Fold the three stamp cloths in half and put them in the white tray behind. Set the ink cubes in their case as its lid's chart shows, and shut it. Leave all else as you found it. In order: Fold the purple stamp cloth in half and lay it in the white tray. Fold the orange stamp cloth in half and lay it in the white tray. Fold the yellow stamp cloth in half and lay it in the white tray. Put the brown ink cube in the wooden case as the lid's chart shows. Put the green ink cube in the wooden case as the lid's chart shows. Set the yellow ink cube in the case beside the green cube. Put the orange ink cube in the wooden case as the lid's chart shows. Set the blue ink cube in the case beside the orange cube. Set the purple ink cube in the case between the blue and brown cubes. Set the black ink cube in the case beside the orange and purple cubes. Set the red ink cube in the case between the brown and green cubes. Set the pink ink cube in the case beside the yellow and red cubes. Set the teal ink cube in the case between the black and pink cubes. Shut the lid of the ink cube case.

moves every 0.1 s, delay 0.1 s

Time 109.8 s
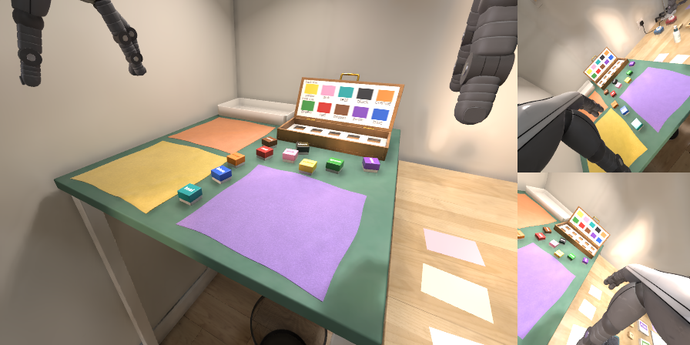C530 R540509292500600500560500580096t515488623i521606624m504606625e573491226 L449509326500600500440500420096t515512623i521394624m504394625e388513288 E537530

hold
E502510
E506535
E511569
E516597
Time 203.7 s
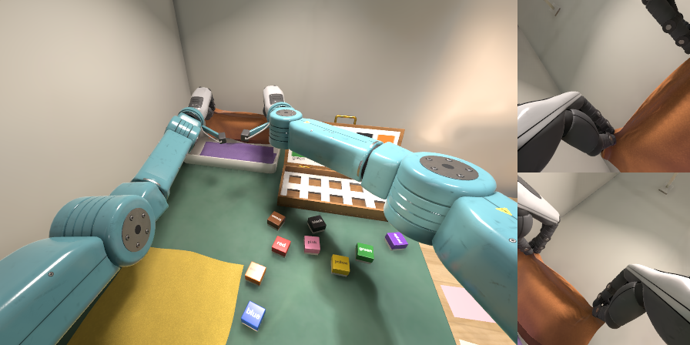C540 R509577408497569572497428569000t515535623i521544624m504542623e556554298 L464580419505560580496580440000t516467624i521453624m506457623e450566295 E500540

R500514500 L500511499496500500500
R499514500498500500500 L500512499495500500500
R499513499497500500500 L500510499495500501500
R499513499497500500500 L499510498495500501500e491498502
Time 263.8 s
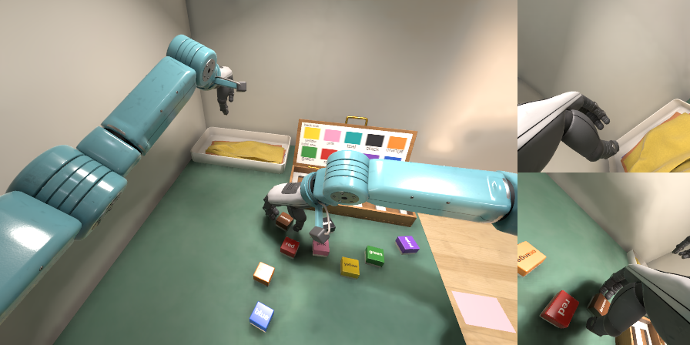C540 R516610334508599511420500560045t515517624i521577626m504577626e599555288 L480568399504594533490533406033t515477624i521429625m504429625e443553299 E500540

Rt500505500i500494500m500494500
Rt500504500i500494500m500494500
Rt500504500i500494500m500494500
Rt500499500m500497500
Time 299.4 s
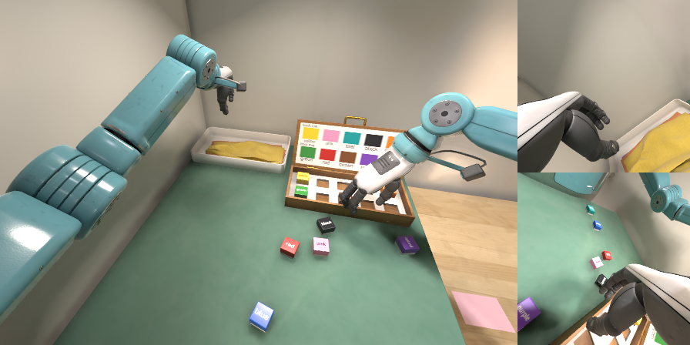C540 R559597333512598515403515480047t515516624i521578625m504578626e616544276 L480568399504594533490533406033t515477624i521429625m504429625e443553299 E500540

R471499474498487502500
R471499474498487503500
R471500475499487503500
R471500475499487502500
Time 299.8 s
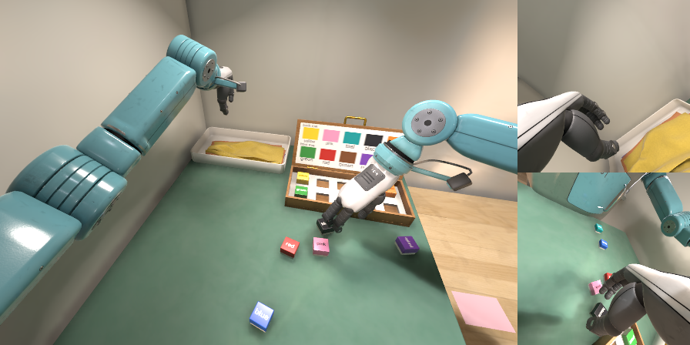C540 R547597322506599515409511461047t515516624i521578625m504578626e615545277 L480568399504594533490533406033t515477624i521429625m504429625e443553299 E500540

R471501474498486502500e491500509
R471502474498486502500e489500510
R471502475498487502500e487502511
R471503474499487502500e486504511
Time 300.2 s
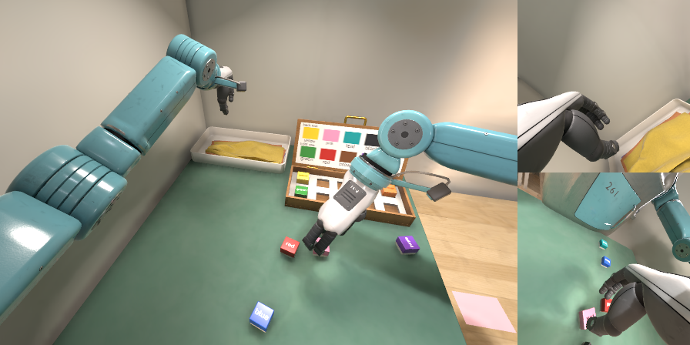C540 R534597311500599514418508443047t515516624i521578625m504578626e611546281 L480568399504594533490533406033t515477624i521429625m504429625e443553299 E500540

R471504474499487502500e484505512
R471505474498487503500e483506512
R471506475498487503500
R471506475499487502500
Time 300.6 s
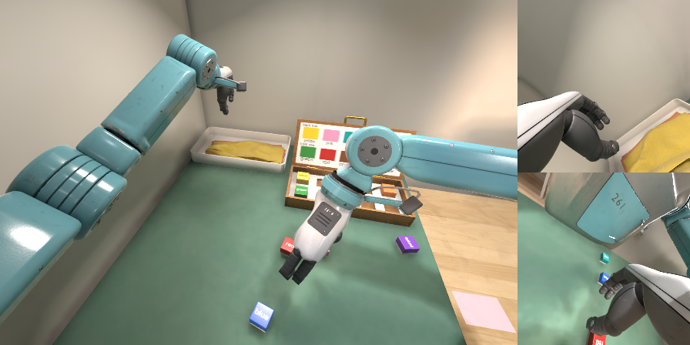C540 R521599300495599511430505429047t515516624i521578625m504578626e604547286 L480568399504594533490533406033t515477624i521429625m504429625e443553299 E500540

R471506475499487502500
R472508475499487502500
R473510476499487502500
R476512478499489502500
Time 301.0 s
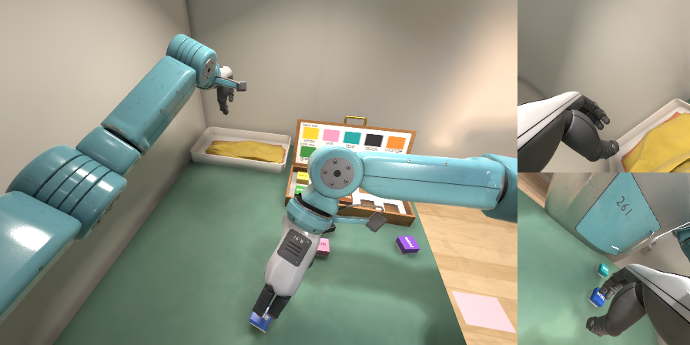C540 R509602289490599509445502416047t515516624i521578625m504578626e594551291 L480568399504594533490533406033t515477624i521429625m504429625e443553299 E500540

R484516486499493502500e484508505
R492517493499496501500
R498514498
R500509500
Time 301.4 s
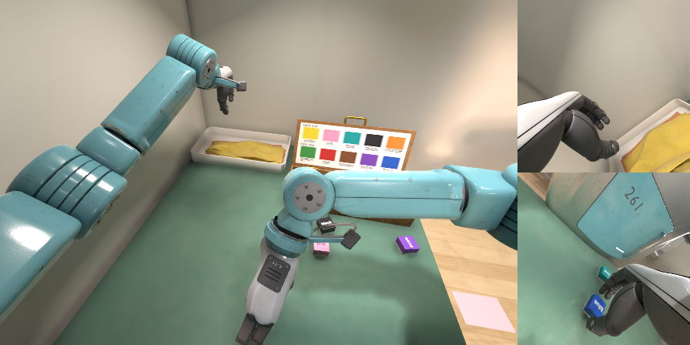C540 R503608284488599506454500411047t515516624i521578625m504578626e587555294 L480568399504594533490533406033t515477624i521429625m504429625e443553299 E500540

hold
R500501500
Rt500503500i500497500m500497500
Rt500506500i500495500m500494500
Ri500495500
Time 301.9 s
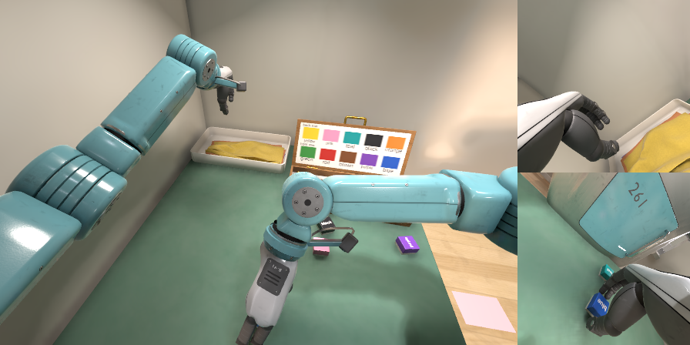C540 R503610284488599506453500412046t515517625i521577625m504577626e586556294 L480568399504594533490533406033t515477624i521429625m504429625e443553299 E500540

Rt500505500i500495500m500494500
Rt500504500i500495500m500494500
Rt500504500i500495500m500494500
Rt500505500i500495500m500494500
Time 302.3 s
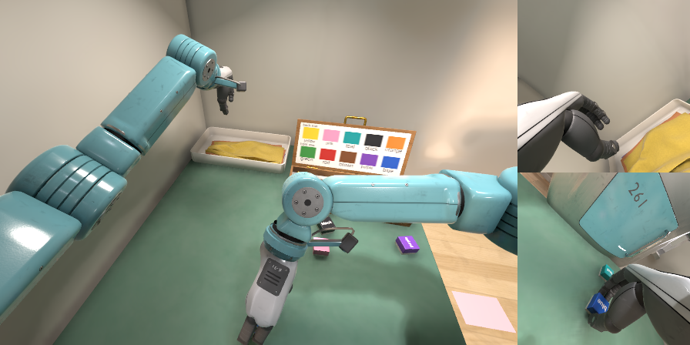C540 R503610284488599506453500411034t515523625i521571625m504570626e586556294 L480568399504594533490533406033t515477624i521429625m504429625e443553299 E500540

Rt500500499i500495500m500500499
Rt500504499i500498500m500498499
Rt500508498i500497499m500497499
hold
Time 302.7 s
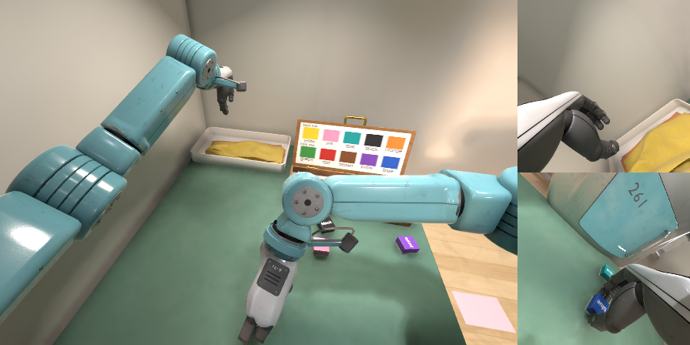C540 R503610284488599506453500411030t515523624i521567626m504567625e586556294 L480568399504594533490533406033t515477624i521429625m504429625e443553299 E500540

Rt501508499i500496499
hold
Rm500496499
hold
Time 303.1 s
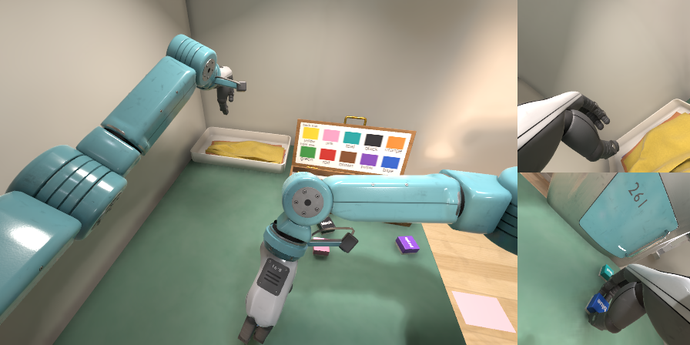C540 R503610284488599506453500412028t515524624i521568626m504567626e586556294 L480568399504594533490533406033t515477624i521429625m504429625e443553299 E500540

R500499500
R500496500
R501492501
R504487503500502500500
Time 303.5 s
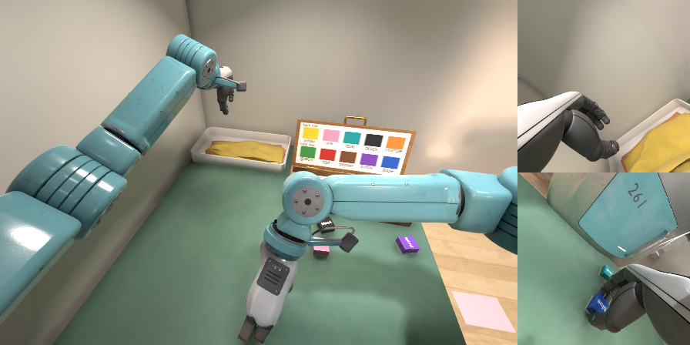C540 R503609284488599506453500412028t516524625i521567626m504567626e586556294 L480568399504594533490533406033t515477624i521429625m504429625e443553299 E500540

R509483507501505499500
R518482513501509499500
R526484519500512498500
R530488522500513498500
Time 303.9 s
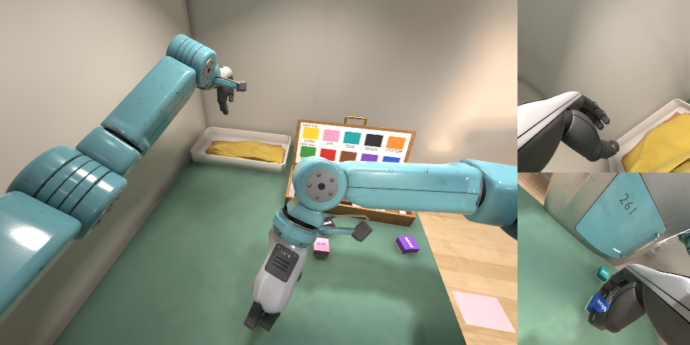C540 R507603287489599508447501415028t516524625i521567626m504567626e591552293 L480568399504594533490533406033t515477624i521429625m504429625e443553299 E500540

R530491523501514498500e527489486
R530493524501514498500e526489485
R531494524501514497500
R532495524500515497500
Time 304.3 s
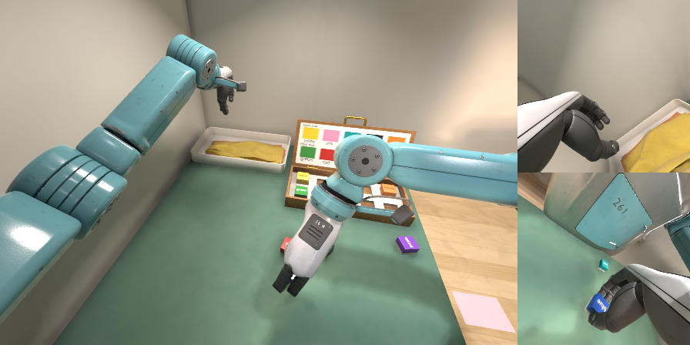C540 R520599297493599511431503427028t516524625i521567626m504567626e603548287 L480568399504594533490533406033t515477624i521429625m504429625e443553299 E500540

R531495524500515498500
R531496524501514498500
R531497524501514497500
R531498524501515497500
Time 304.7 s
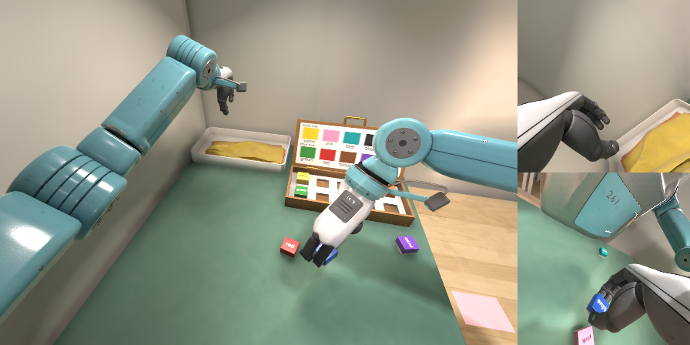C540 R533597307499599512418506444028t516524625i521567626m504567626e611547280 L480568399504594533490533406033t515477624i521429625m504429625e443553299 E500540

R531499524501515497500
R531500524501515498500e511494489
R531500524501514498500
R531499524501514497500
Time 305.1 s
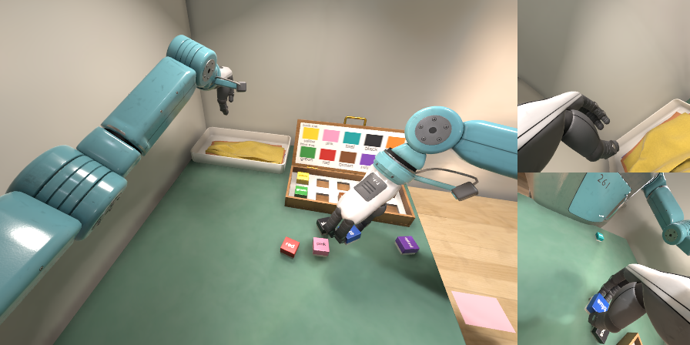C540 R547596317505599512407509463028t516524625i521567626m504567626e617545275 L480568399504594533490533406033t515477624i521429625m504429625e443553299 E500540

R531500524501515497500
R531500524501515498500
R532500524501514498500t499507499
R532500524501514497500
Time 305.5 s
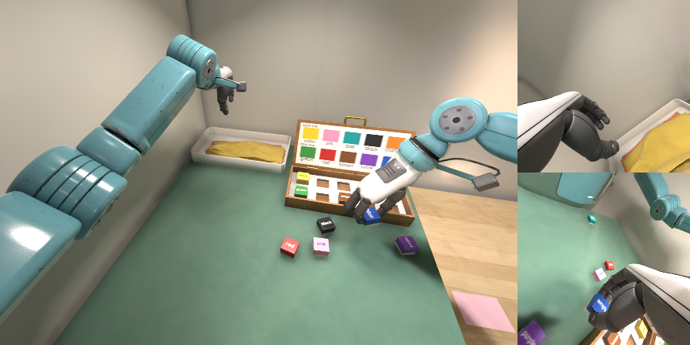C540 R561596327511599511402513484028t516524625i521567626m504567626e619544272 L480568399504594533490533406033t515477624i521429625m504429625e443553299 E500540

R531500524501515497500
R530500523501514498500
R528501522501513498500e499496502
R523506518501511498500
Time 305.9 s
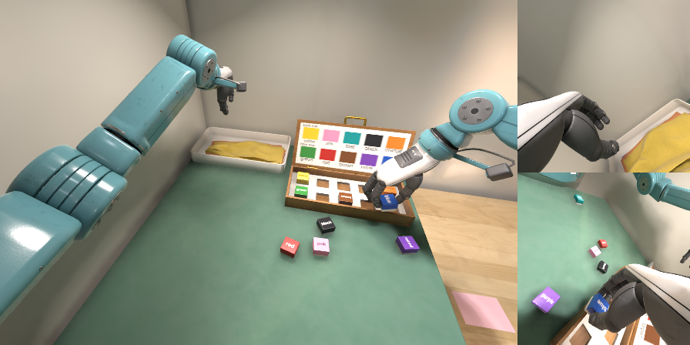C540 R574596337516598509401516505028t515524625i521567626m504567626e620544271 L480568399504594533490533406033t515477624i521429625m504429625e443553299 E500540

R516509513501508498500
R510508508501505499500
R506504505501503499500
hold
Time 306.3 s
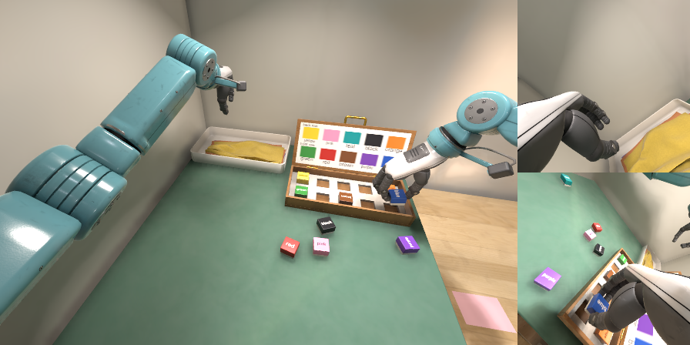C540 R582599343519598508403518517028t515524625i521567626m504567626e619544272 L480567399504594533490533406033t515477624i521429625m504429625e443553299 E500540

R500501500
hold
Rt501508498
hold
hold
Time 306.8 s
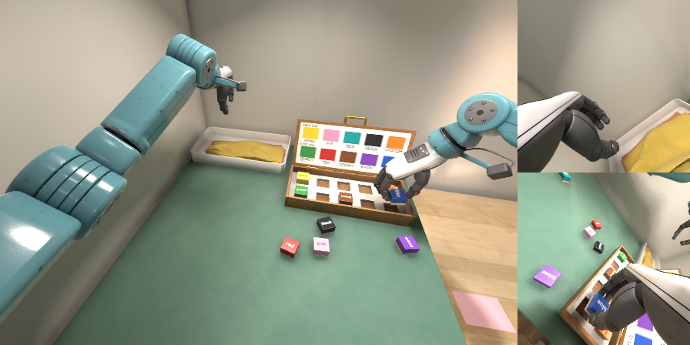C540 R583599344520598508403519519028t515524625i521567626m504567626e620544272 L480567399504594533490533406033t515477624i521429625m504429625e443553299 E500540

R500505500502500503500
R501509499504501505500
R501512498
R500511499
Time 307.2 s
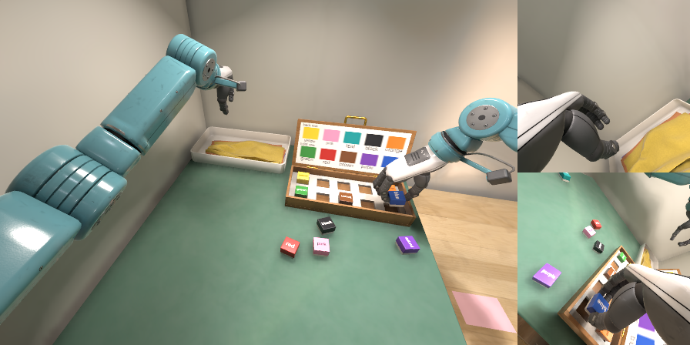C540 R583601343517598511403515519028t515524624i521567626m504567626e621545270 L480568399504594533490533406033t515477624i521429625m504429625e443553299 E500540

R499510500
R500508500
R501506500
R500503500
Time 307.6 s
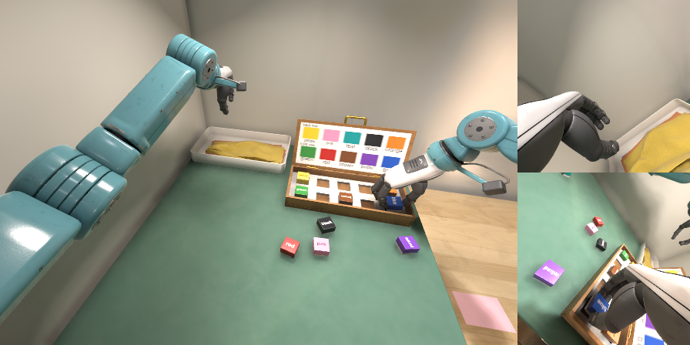C540 R583605343516598511403514520028t515524624i521567626m504567626e621547270 L480568399504594533490533406033t515477624i521429625m504429625e443553299 E500540

hold
hold
R500500500
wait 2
Rt500504499i500498499m500498499
Rt500499500i500499500m500499500
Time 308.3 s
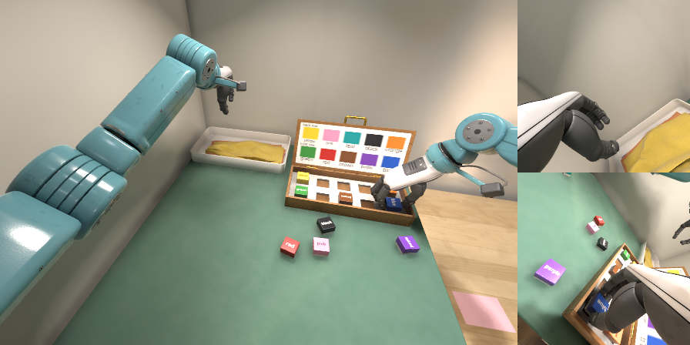C540 R583606343516598511403514520028t515524624i521567626m504567626e621548270 L480567399504594533490533406033t515477624i521429625m504429625e443553299 E500540

Ri500501500m500501500
Rt500499500i500502500m500502500
Rt500498500i500503500m500503500
Rt500497500i500503500m500503500
Rt500498500i500503500m500504500
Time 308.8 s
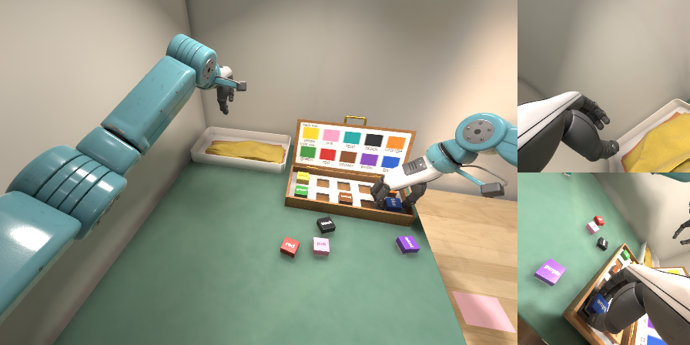C540 R583606343516598511403514520033t515522624i521569625m504569626e621548270 L480567399504594533490533406033t515477624i521429625m504429625e443553299 E500540

Rt500501500
Rm500501499
hold
Ri500499500
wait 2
R500496500
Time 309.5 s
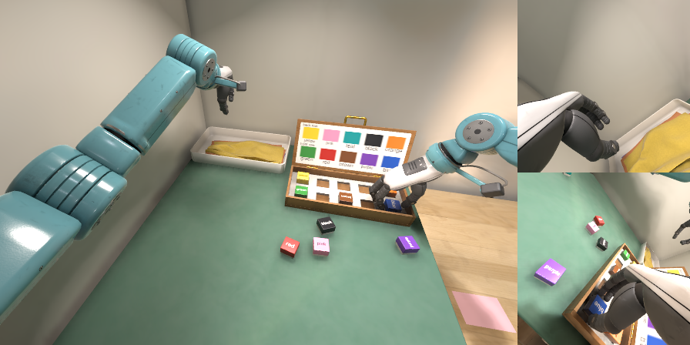C540 R583606343516598511403514520036t515521624i521572625m504572625e621548270 L480567399504594533490533406033t515477624i521429625m504429625e443553299 E500540

R500492500
R500485496500499501500
R500482490500497502500t500497500i500503500m500503500
R500485478500494503500t500494500i500506500m500506500
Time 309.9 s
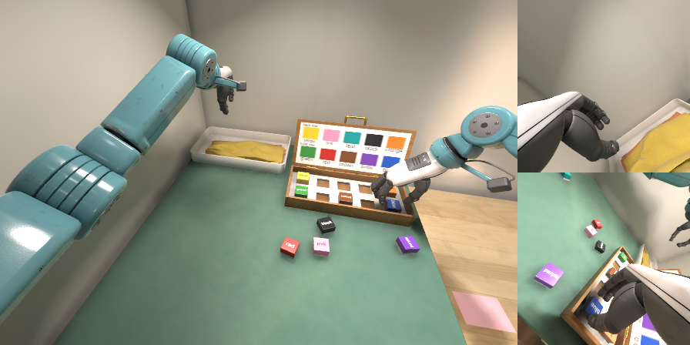C540 R582602342515598512403513519035t515522624i521571625m504572625e622547269 L480568399504594533490533406033t515477624i521429625m504429625e443553299 E500540

R499492467500491505500
R499499460500490506500e517498472
R499504460500489506500
R499511464500490506500
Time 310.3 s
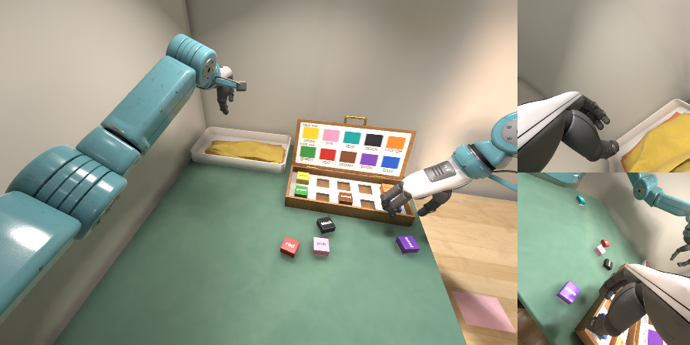C540 R582599330508599514401507508046t515516624i521577626m504578625e628545260 L480567399504594533490533406033t515477624i521429625m504429625e443553299 E500540

R500518470499492505500
R500521482499495503500
R500521492
R500516499500499500500
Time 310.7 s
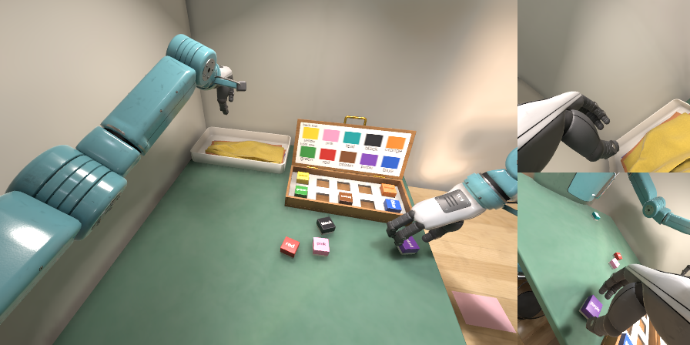C540 R581606318500599514400500496047t515516624i521577626m504578625e631547251 L480568399504594533490533406033t515477624i521429625m504429625e443553299 E500540

R500510500
hold
hold
Rt500505500i500497500m500497500
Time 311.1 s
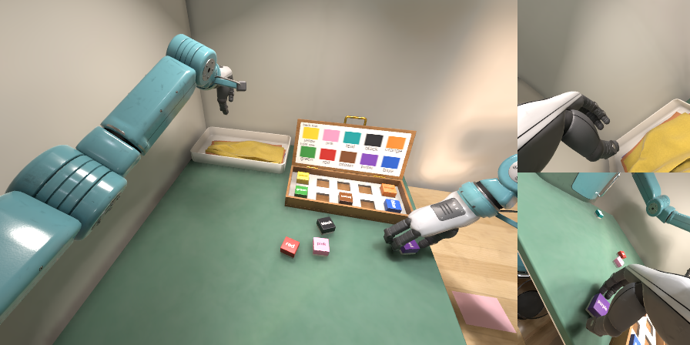C540 R581610318500599514400500496047t515516624i521577626m504578625e631549251 L480568399504594533490533406033t515477624i521429625m504429625e443553299 E500540

Rt500507500i500495500m500495500
Ri500495500
Rt500505500i500494500m500495500
Rt500504500i500495500m500495500
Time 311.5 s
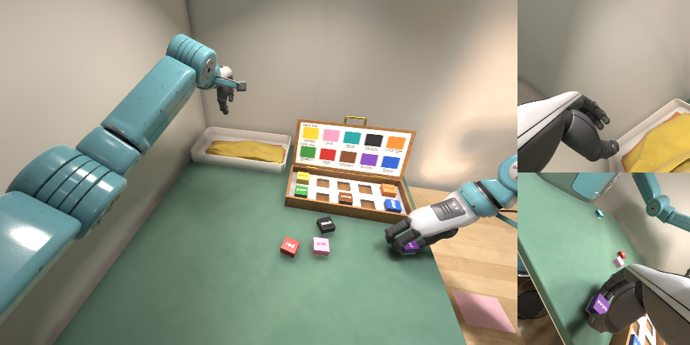C540 R581610318500599514400500496037t515522624i521573626m504574625e631549251 L480568399504594533490533406033t515477624i521429625m504429625e443553299 E500540

Rt500504500i500494500m500495500
Rt500504500i500494500m500495500
Rt500501500i500498500m499500500
Rt500505499i500497499m500500499
Rt501508498i500496498m500499499
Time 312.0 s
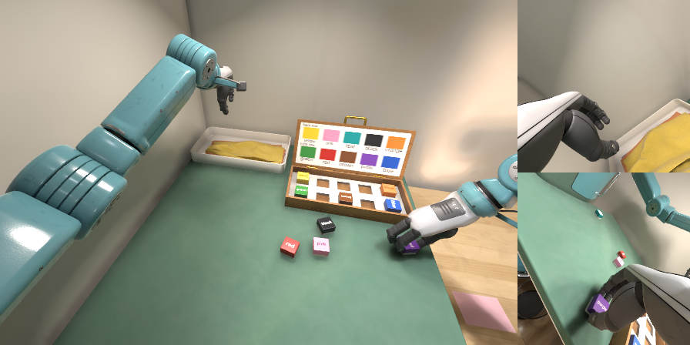C540 R581610318500599514400500496029t515524625i521568626m504568626e631549251 L480568399504594533490533406033t515477624i521429625m504429625e443553299 E500540

hold
Rt501508499i500494499m500497500
hold
hold
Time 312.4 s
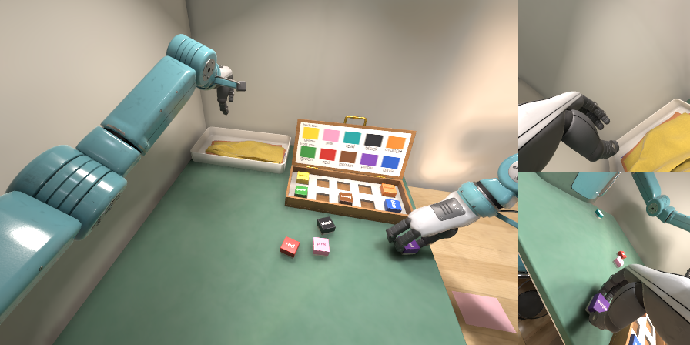C540 R581610318500599514400500496029t515525624i521568625m504569625e631549251 L480568399504594533490533406033t515477624i521429625m504429625e443553299 E500540

Rt500508498
hold
R500497500
R500493501
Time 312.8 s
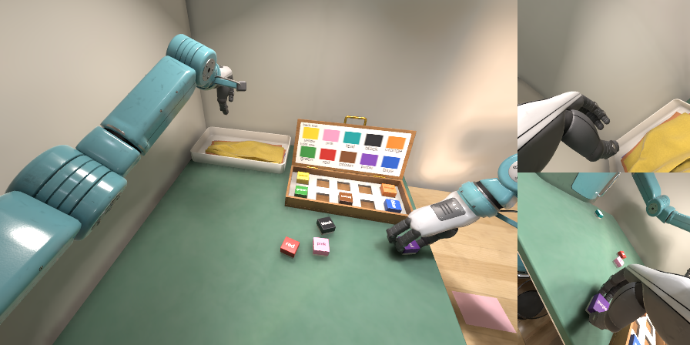C540 R581610318500599514400500496028t515525625i522568626m504569625e631549251 L480568399504594533490533406033t515477624i521429625m504429625e443553299 E500540

R499486502
R498481505500502500500
R495478512500504500500
R492479520500506500500
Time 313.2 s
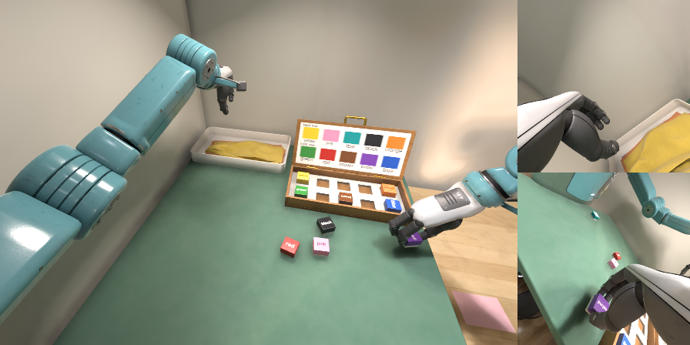C540 R581604319500599514400500497028t515525625i522568626m504569626e631547251 L480568399504594533490533406033t515477624i521429625m504429625e443553299 E500540

R489484527501508500500
R487491531501509500500e489496523
R487496532501509500500
R487499532501509500500
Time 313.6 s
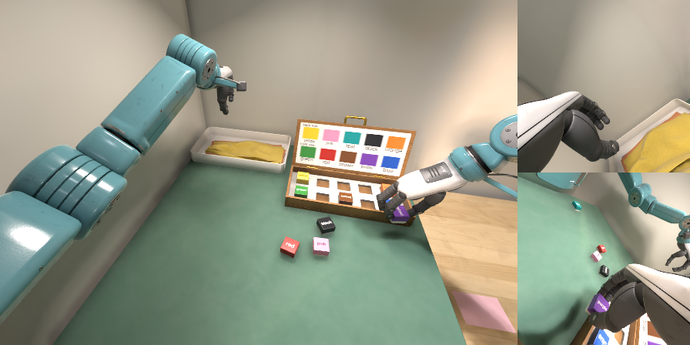C540 R576598331502599514400500509028t515525625i522568626m504569626e628546259 L480568399504594533490533406033t515477624i521429625m504429625e443553299 E500540

R487500532501509500500
R488501530501509500500
R491507521501507500500t502508499i499494499
R495513511
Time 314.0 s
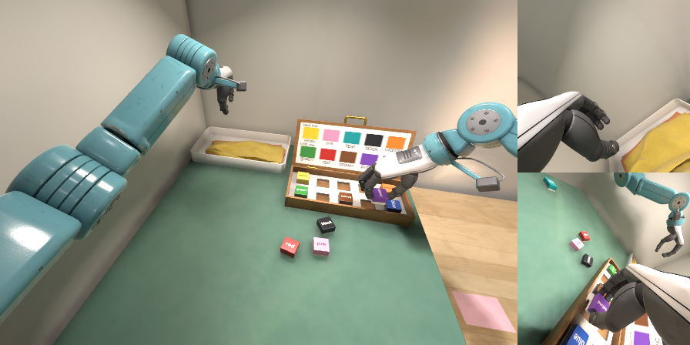C540 R571598344503599515402500522028t515525625i522568626m504569626e622546269 L480568399504594533490533406033t515477624i521429625m504429625e443553299 E500540

R499512505501501500500
R500508502
hold
R500501500
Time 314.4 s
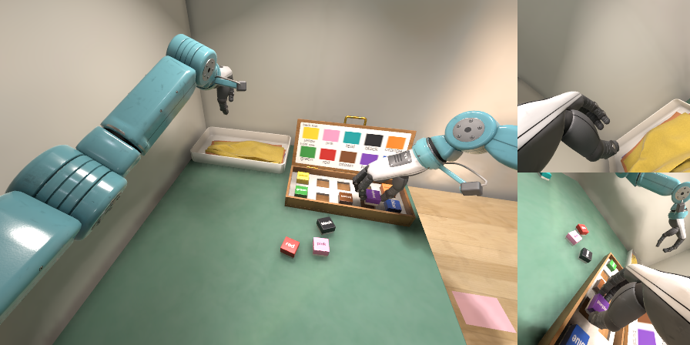C540 R570602346504599516403500524028t516525625i521568626m504568625e620548271 L480568399504594533490533406033t515477624i521429625m504429625e443553299 E500540

hold
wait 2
R499503500t500508498
R499506500
R499508500
